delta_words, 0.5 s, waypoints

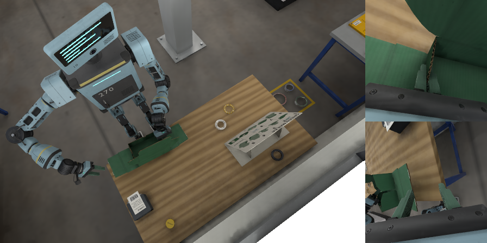R -627 1323 198, 61 79 -2, -72 55 -42, 56. L -217 1406 397, 17 76 -63, -83 -23 -51, 2. Base. Camera 1435, -7 93 37, 100 7 0

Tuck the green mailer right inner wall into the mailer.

R right 2 down 60 away 2 tipright 1 L right 2 down 2 away 1 tipnear 2 tipleft 3 close 2 B500500500
